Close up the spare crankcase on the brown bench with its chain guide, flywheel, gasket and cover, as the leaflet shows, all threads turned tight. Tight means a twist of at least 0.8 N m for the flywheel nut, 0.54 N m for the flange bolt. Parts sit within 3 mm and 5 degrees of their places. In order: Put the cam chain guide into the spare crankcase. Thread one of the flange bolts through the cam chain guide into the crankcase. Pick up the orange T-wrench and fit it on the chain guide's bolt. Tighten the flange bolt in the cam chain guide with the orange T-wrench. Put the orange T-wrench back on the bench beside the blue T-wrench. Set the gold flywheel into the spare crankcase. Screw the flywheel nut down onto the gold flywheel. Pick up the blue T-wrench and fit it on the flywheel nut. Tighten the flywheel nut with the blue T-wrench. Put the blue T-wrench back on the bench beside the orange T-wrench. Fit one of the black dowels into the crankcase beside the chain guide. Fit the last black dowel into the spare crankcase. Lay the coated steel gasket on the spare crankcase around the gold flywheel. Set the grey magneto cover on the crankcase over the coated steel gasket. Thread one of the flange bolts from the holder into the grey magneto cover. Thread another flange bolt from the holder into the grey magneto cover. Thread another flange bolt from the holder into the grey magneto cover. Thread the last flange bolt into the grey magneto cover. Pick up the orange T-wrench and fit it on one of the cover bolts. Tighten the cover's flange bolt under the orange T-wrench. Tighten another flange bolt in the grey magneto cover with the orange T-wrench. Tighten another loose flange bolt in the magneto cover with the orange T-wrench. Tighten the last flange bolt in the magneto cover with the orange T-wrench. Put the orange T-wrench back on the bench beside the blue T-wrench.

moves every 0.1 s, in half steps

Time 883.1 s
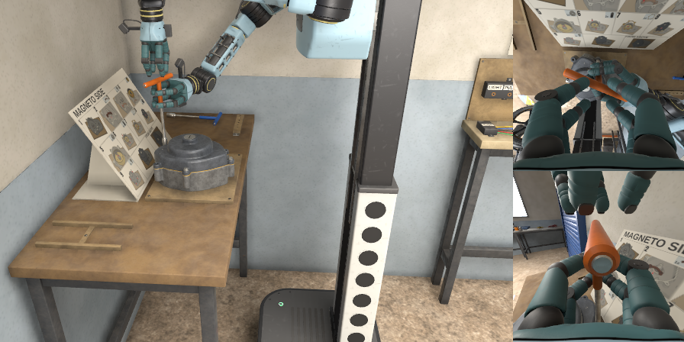C528 R429605559449499414414500551000t518492630i519506630m481508630r481494630e502556644 L431585562500600500494500600023t518519631i519480631m481480631r481520631e469516496

L503498497500368500500
Rm500497499 L503498497500374500500
L501498496500410502500
hold
L503498497500484500500
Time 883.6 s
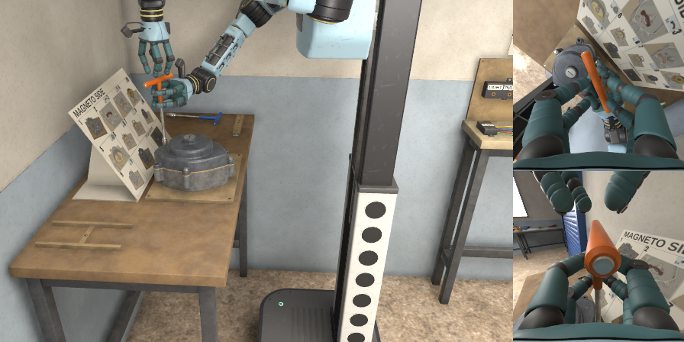C528 R429605559449499414414500551000t518492630i519506630m481508630r481495630e502556644 L431585562499600500433500574023t518519631i519480631m481480631r481520631e470514497

Rt500502499i500496499
hold
hold
hold
L502510498500462500500
L499520496500430500500
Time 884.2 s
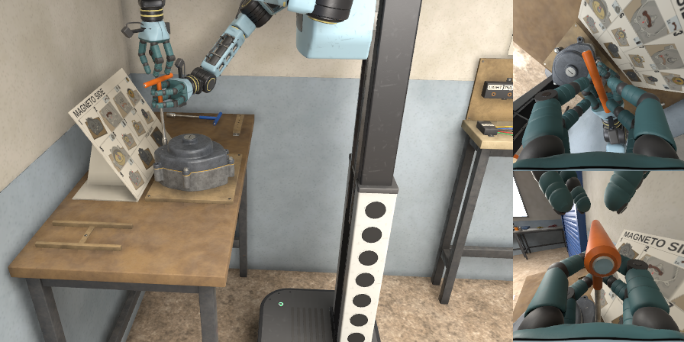C528 R429605559449499414414500551000t518492630i519505631m481508630r481495630e502556644 L431585562500600500429500570023t518519631i519480631m481480631r481520631e470515497

L499526496500432500500
L501526496500460502500
L503522497
L503518497t500496500i500504500m500504500r500496500
hold
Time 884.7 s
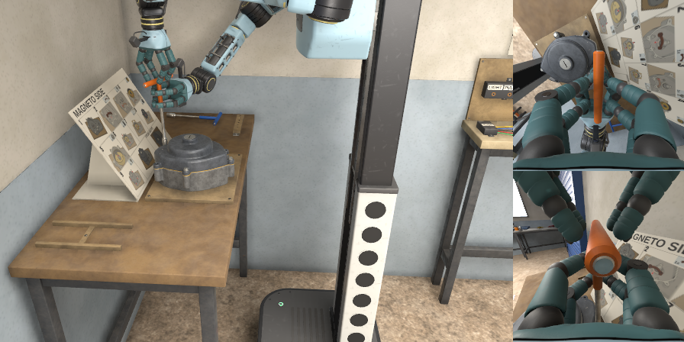C528 R429605559449499414414500551000t518492630i519505631m481508630r481495630e502556644 L430591562500600500411500546022t518519631i519481631m481481631r481519631e469517498

Lm500504500r500496500
Lt500496500i500504500m500504500r500496500
L503500497m500504500r500496500
Lt500496500i500504500m500504500r500496500
Lt500501500i500499500m500499500r500498500
Lt500495498i500508497m500508497r500492497
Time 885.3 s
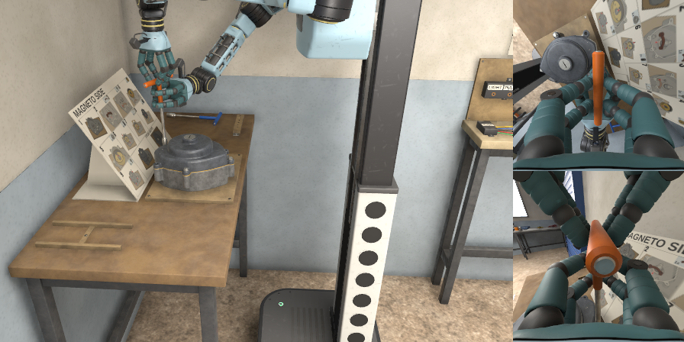C528 R429605559449499414414500551000t518492630i519505631m481508630r481495630e502556644 L430591562499600500411500546012t518514631i519485631m481485631r481514631e469517498

Lt500489495i500517492m500518492r500484492
Lt500485493i500523489m500524488r500478488
L502498498500508500500
L503498497500544500500
L503498497500586500500
